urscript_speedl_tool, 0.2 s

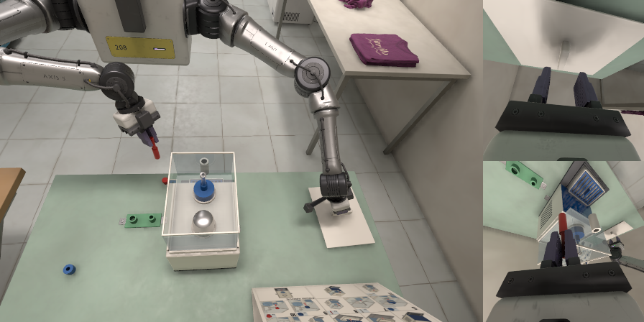R -213 558 460, 27 94 -22, 63 0 78, 9. L 409 781 393, 47 88 6, -12 -1 99, 42. Base. Camera 877, 7 81 58, 100 -8 0

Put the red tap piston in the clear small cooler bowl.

speedl(in_tool([-0.114, 0.177, -0.095, 0.46, 0.00, 1.20]), a=5) # right
rq_move(254) # right
speedl(in_tool([0.000, 0.000, 0.000, 0.00, 0.00, 0.00]), a=5) # left
rq_move(141) # left
set_base([0.000, 0.000, 0.00])
